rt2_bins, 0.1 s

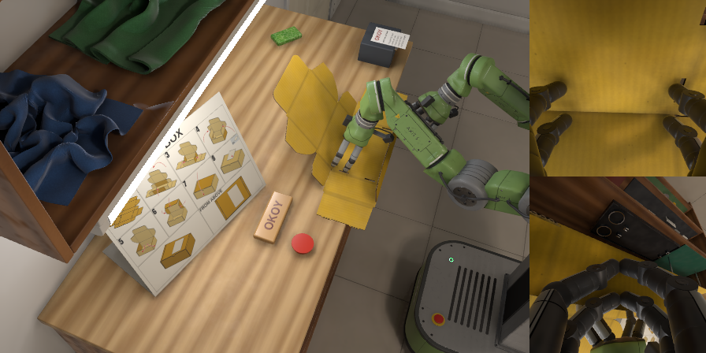R 464 -54 921, 48 38 -79, -62 78 0, 0, tips 18 -5 146, 18 8 146, -18 8 146, -18 -5 144. L 601 34 880, 22 -2 -98, 0 100 -2, 96, tips 18 56 147, 18 -56 146, -18 -55 147, -18 56 147. Base. Camera 472 966 1999, 22 -55 -81, -92 -38 0

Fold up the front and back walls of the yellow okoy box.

0 127 120 137 125 135 134 255 128 128 128 128 128 128 128 128 128 128 128 128 128 128 128 128 128 128 64 128 128 128 128 128 128 128 128 128 128 128 128 128 128 128
